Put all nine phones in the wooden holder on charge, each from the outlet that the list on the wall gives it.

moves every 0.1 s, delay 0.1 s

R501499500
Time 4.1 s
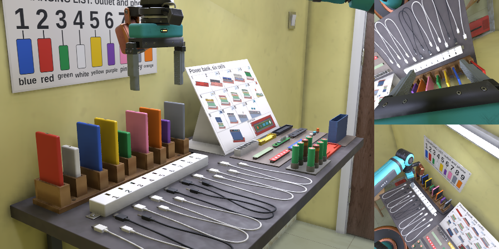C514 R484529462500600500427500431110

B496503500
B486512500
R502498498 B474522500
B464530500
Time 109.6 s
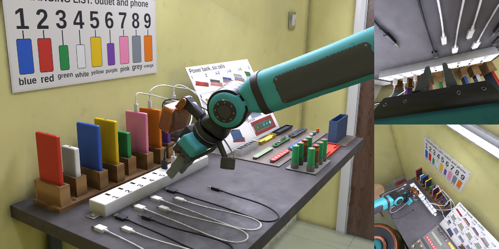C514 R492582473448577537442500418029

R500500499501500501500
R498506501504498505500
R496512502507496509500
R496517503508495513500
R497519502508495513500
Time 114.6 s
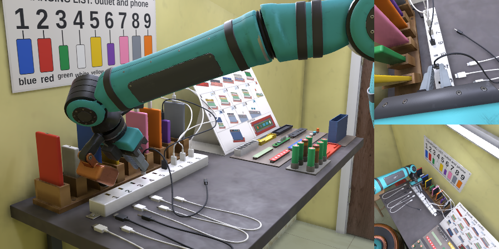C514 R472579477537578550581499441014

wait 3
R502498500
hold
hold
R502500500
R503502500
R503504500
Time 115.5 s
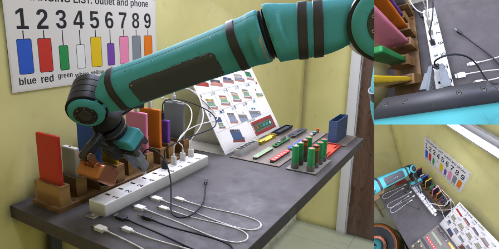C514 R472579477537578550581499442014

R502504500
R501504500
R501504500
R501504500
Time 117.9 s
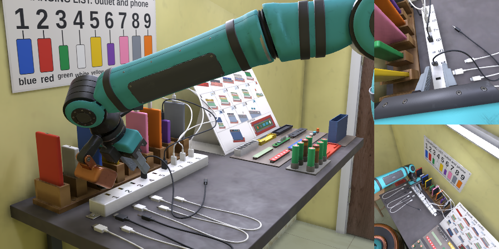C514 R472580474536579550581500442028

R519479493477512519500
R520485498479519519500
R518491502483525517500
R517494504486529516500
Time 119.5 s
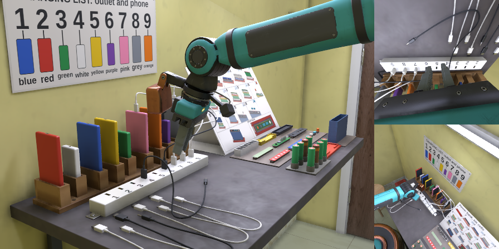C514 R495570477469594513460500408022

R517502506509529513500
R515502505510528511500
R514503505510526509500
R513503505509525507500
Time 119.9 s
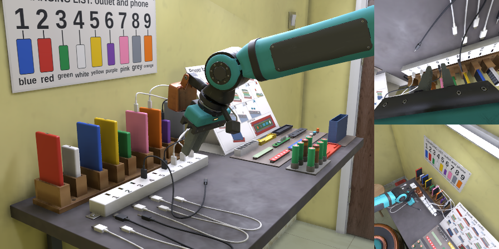C514 R501571480464586535430500429022

R512504505508524506500
R512504504507525504500
R512504504507527503500
R512506505506529502500
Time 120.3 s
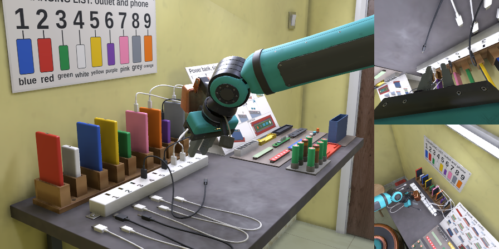C514 R505572482472580553411500454022

R513508506504531501500
R512511506502532500500
R510517506501531500500
R507522506501526499500
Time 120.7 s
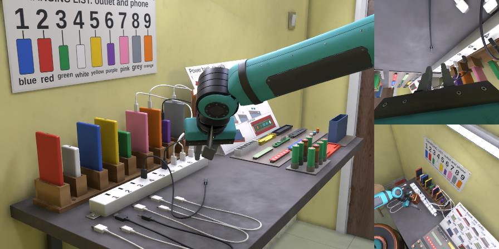C514 R509575484490577563401500485022

R505517505500517499500
R502508502500508499500
hold
R501499499
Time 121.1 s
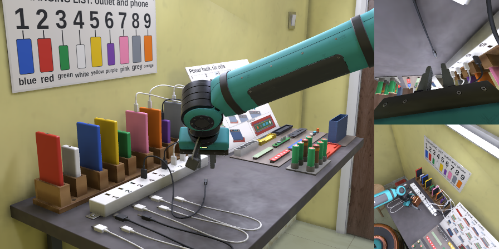C514 R511581486506577564400500510022

hold
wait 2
R501506502507500499500
R502512504514501499500
R501518505520501498500
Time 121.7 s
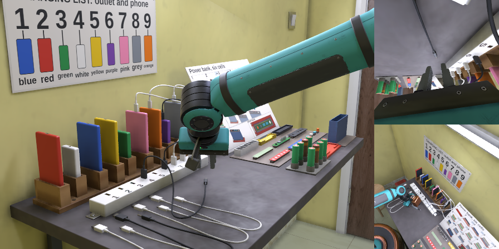C514 R511582486507575565401500510022

R501517504520500498500
R501518503515500498500
R501517501509500499500
R501513501504500500500
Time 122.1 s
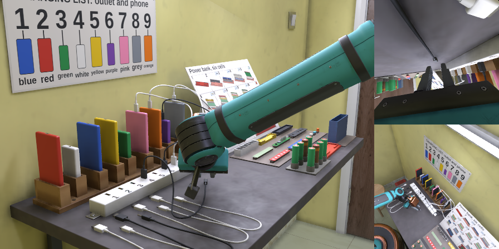C514 R511588487509560580401501511022

hold
hold
hold
R501499499500500500477
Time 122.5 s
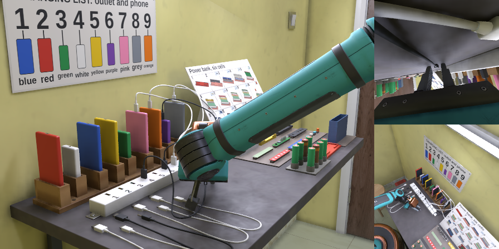C514 R511592488509555583401500511022

hold
hold
hold
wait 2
R500489500495499501500
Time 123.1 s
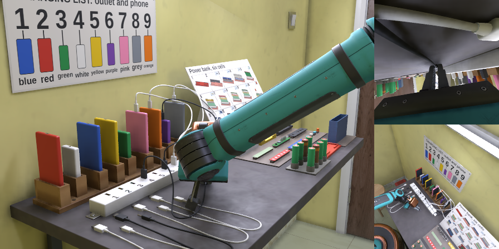C514 R511592488509555583401500511007

R499478500490496501500
R496468498487489501500
R493466496487481500500
R490469494490475500500
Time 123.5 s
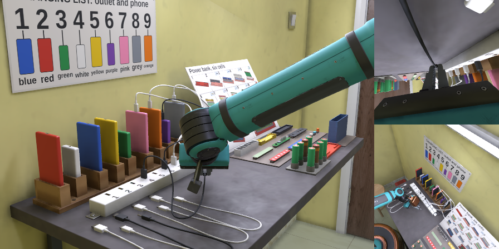C514 R510585487503565576400501503007

R488473493492471500500
R488478492495469500500
R488481492497469500500
R489484492498471500500
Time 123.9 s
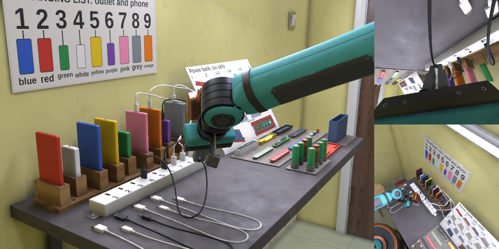C514 R506577485481572567404501472007

R488486492498473500500
R489488492497475499500
R489489493497476498500
R489490493496477497500
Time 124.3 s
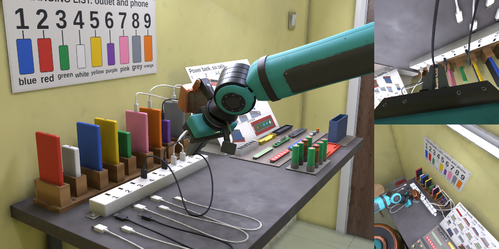C514 R501571482459574553421501439007

R489490492496478497500
R488490491496477496500
R488490491496476494500
R486490490495474492500
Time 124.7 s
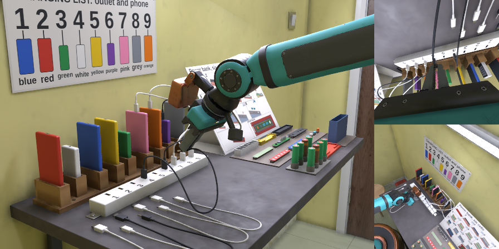C514 R497568479450579537441501419007

R485489489495473491500
R483489488495471490500
R483489488496470488500
R482490488497470487500
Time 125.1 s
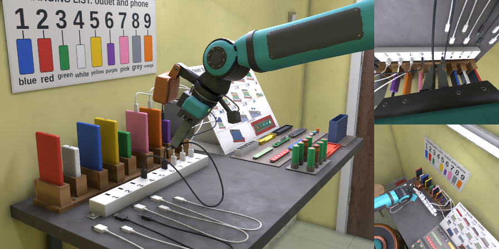C514 R491565476451586515472501404007

R482490487498470487500
R482491487499470487500
R482491487500470487500
R482491487502470486500
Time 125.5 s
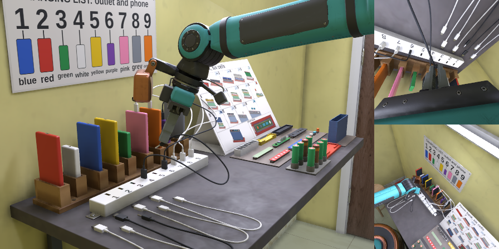C514 R484561471463593497510501400007

R482492488503470486500
R482492488505470487500
R482493488505470488500
R482493488506470489500
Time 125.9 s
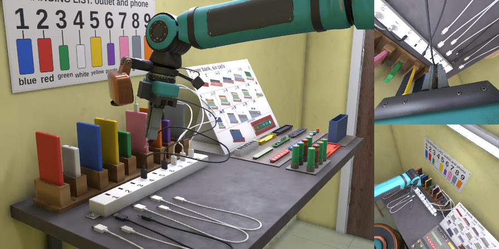C514 R478559468480598491542500409007

R482494489507470489500
R482494490509470490500
R483494490510470491500
R483494490511470492500
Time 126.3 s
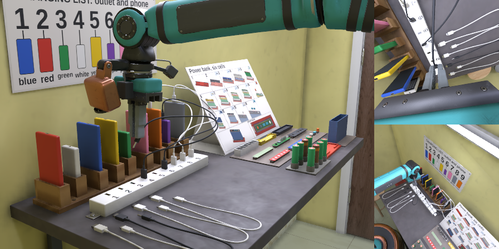C514 R471557463498600497576500435007

R483494491511470493500
R481494492513471494500
R480495493514472495500
R477495494517473496500
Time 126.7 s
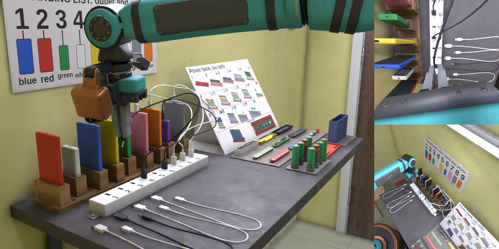C514 R464555460505599513594500467007

R473496495520475497500
R466496497524481497500
R460496500526488498500
R457498506522494499500
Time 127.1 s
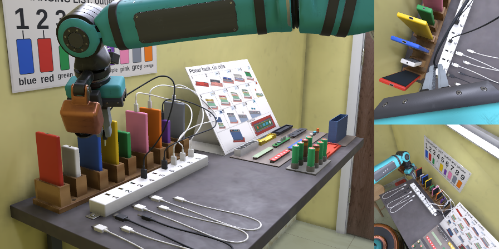C514 R453554458503592539600499495007

R460500511516497500500
R474500510509499501500
R489498506504500501500
hold
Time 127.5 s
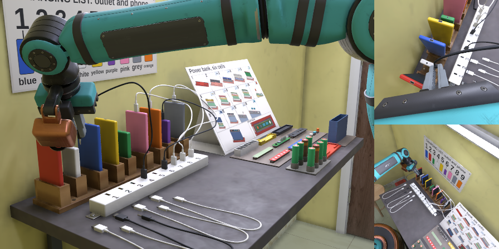C514 R440554461501583555600499499007

R502498500
hold
hold
hold
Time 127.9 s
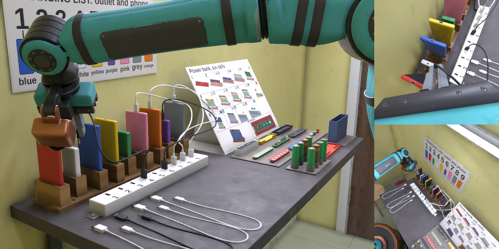C514 R440554462501583555600500499007

hold
hold
hold
hold
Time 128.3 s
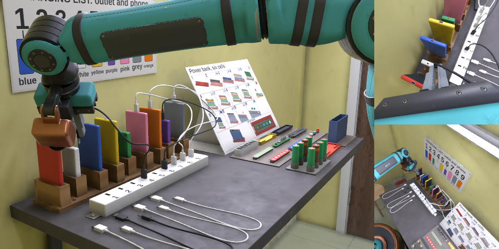C514 R440554462501583555600500499007

hold
hold
hold
hold
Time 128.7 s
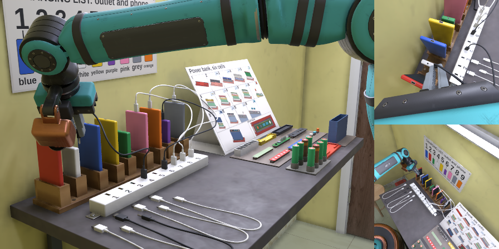C514 R440554462501583555600500499007

hold
R495499505
R488499509
R483501512
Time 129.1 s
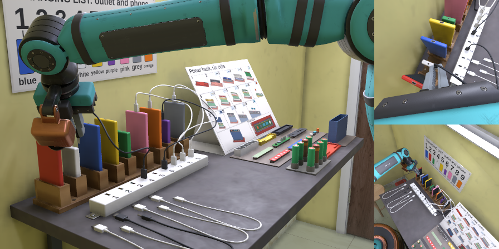C514 R439554462501583555600500499007

R484501512
R490502509
R495502505
R499502502
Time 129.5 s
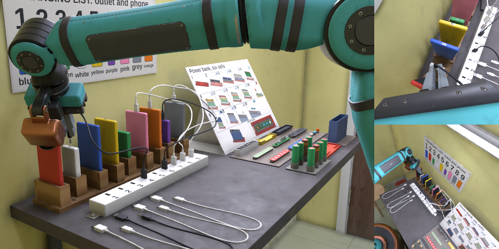C514 R433555466501583555600499498007

R500502500
R501503500
R501503500
R502503500
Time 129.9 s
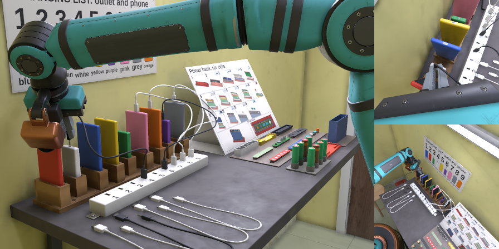C514 R433557466501583555600500498007

R502503500
R502503500
R501504500
R501506500
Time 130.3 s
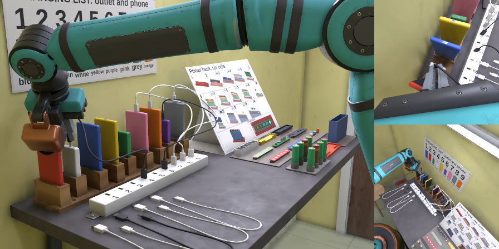C514 R433558466501583556600500499007

R501507500
R501507500
R501507500
R501509500
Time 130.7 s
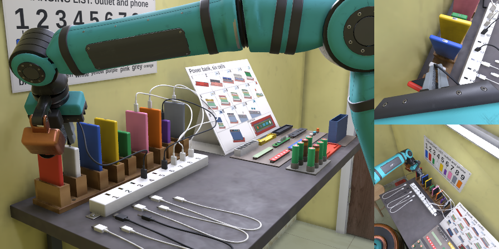C514 R433559466501583556600500499007

R501510501
R501508501
hold
hold
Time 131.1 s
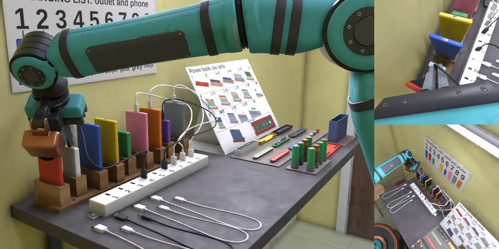C514 R433561466501583556600500499007

hold
R501503501
R501499501498500500514
hold
R502498501499500500500
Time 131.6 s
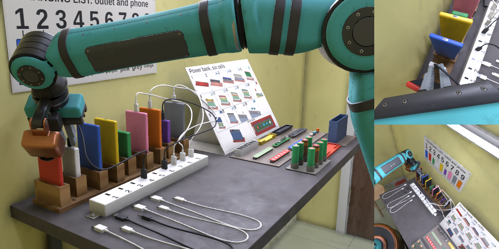C514 R432561466501583556600500499014

hold
R502495498
R503485491
R506472482498500500500
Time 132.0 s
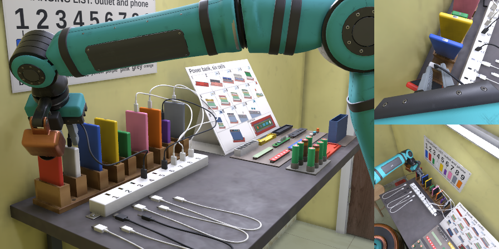C514 R433561466501583555600500499021

R516458478490500501500
R526454479481502501508
R534459483475508502500
R536470486473515502500
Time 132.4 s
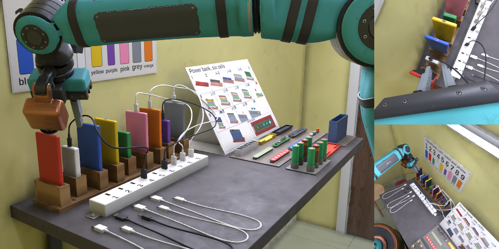C514 R439547459501590543600500497030

R534481489474522504500
R531487493477527505500
R529492494480530506500
R529494495482531507500
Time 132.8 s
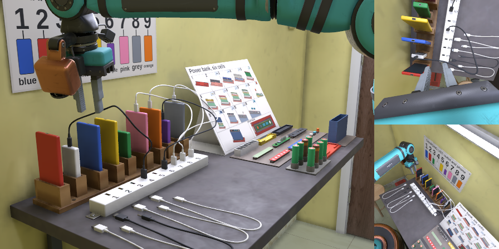C514 R450540455503599513595501470029

R529498496483531508500
R529500497484531510500
R529503497485530512500
R529505498487530513500
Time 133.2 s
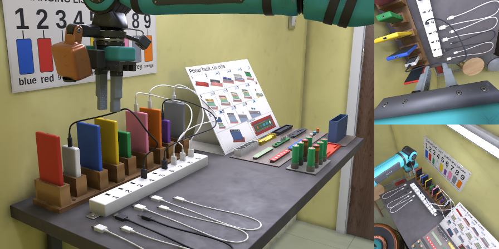C514 R460540454493599492577500436029

R529508499488531514500
R529510500490531515500
R528513500492531516500
R527515501493530517500
